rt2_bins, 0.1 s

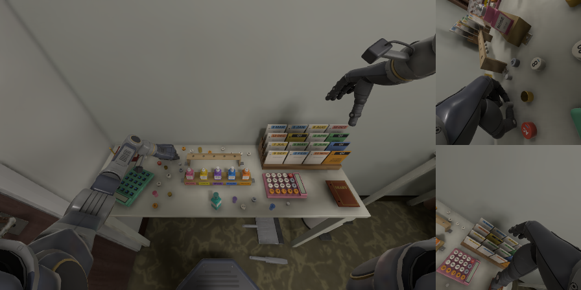R 484 -342 435, 0 0 -100, 100 0 0, 96, tips 15 -12 123, 21 106 124, 4 106 125, -13 107 122, -28 104 102. L 633 252 0, 41 0 -91, 0 100 0, 4, tips 17 -32 106, 18 -58 108, 6 -44 74, -10 -40 66, -21 -39 60. Base. Head 0 48. Camera 113 -1 693, 67 0 -74, 0 -100 0

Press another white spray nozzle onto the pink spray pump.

0 128 128 128 128 128 128 0 128 128 128 128 128 128 128 128 128 128 128 128 128 128 128 128 128 128 128 128 128 253 128 130 128 128 126 128 128 128 128 128 128 128 128 128 128 128 128 128 128 128
